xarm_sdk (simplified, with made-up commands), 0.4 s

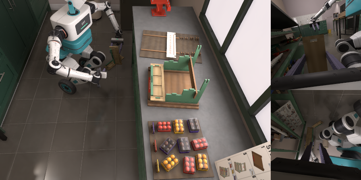R 381 -157 556, -30 81 -50, -94 -34 2, 31. L 326 187 466, 28 -94 -19, -96 -27 -8, 85. Base. Camera 1090 -1151 1816, -22 57 -79, 91 40 4
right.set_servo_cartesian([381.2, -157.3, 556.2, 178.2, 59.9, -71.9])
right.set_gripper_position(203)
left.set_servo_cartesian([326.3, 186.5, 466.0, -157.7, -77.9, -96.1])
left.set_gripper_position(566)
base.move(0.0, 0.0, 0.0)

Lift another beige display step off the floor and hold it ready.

right.set_servo_cartesian([392.5, -104.7, 511.9, 178.8, 80.7, -71.4])
left.set_servo_cartesian([364.3, 99.3, 508.6, -157.2, -83.5, -94.7])
left.set_gripper_position(500)
